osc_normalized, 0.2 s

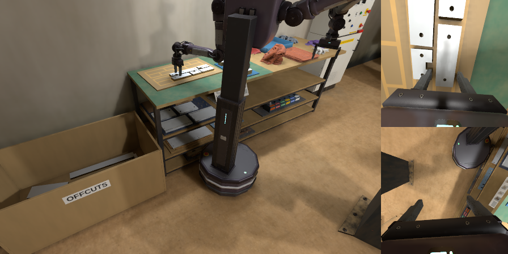R 301 -413 1137, 0 0 -100, 0 100 0, 110. L 29 557 903, 0 0 -100, -38 -93 0, 63. Base. Camera -1300 -498 1635, 65 46 -61, 57 -82 0

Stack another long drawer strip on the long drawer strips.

[0.000, 0.000, 0.000, 0.000, 0.000, 0.000, -1.00, -0.054, -0.007, -0.022, 0.000, 0.000, 0.000, -0.14, 0.000, 0.000, 0.000]
